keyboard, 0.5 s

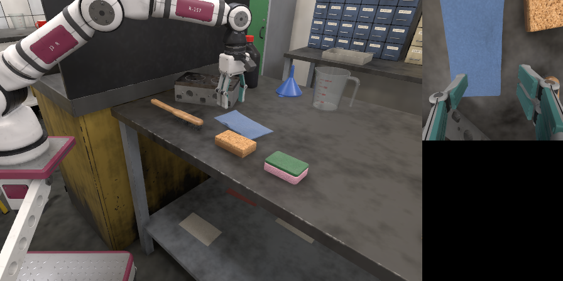R 74 325 825, 0 100 1, -82 1 -58, 67. Camera 1281, 1 50 86, 100 -1 0

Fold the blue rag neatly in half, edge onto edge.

> a111 r2 w15 q7 x11
